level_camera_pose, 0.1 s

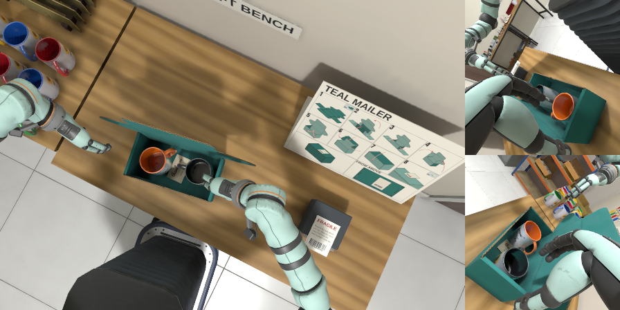R -33 853 10, 1 100 9, -93 -3 37, 64, tips 12 1 105, 18 78 106, 3 78 105. L -364 838 131, 9 99 10, -78 1 63, 66, tips 12 1 105, 17 -78 106, 4 -78 106. Base. Camera 1090, -1 99 11, 100 1 0
R492713253501600509407497537064t500500500i500500500m500500500 L409710283509599510422501563066t500500500i500500500m500500500 B500500500

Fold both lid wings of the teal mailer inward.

R495712253500600510402498522065t500499500 L413710291510599510431500572066
